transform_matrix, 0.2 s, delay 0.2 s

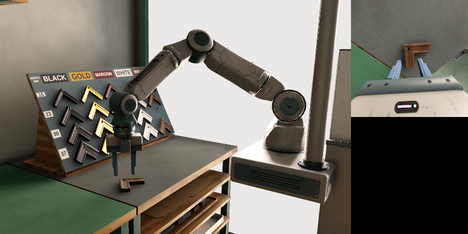R 437 447 57, 1 -1 -100, -67 -74 0, 45. Camera -277 1203 449, 55 -81 -20, -82 -57 1
matrix: 0.745 -0.667 0.011 0.437 -0.667 -0.745 -0.008 0.447 0.013 -0.001 -1.000 0.057; gripper: 0.045

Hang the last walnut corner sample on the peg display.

matrix: 0.730 -0.683 -0.008 0.435 -0.683 -0.730 -0.005 0.448 -0.002 0.009 -1.000 0.051
